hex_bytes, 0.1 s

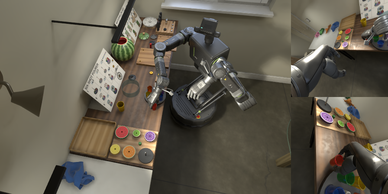R 28 1266 760, 0 100 0, -72 0 -69, 25, tips 15 18 124, 15 73 125, 6 43 74, -10 40 66, -21 39 60. L 273 995 666, 0 100 0, 89 0 46, 33, tips 15 -13 125, 15 -80 126, 6 -43 74, -10 -41 66, -22 -39 59. Base. Camera 1314, -2 83 55, 100 3 0

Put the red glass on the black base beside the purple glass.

800800800800800800D168018228018017DC800800800800800800800800800800800800800800800800A67800800800800800800800800800800800800800800800800800800
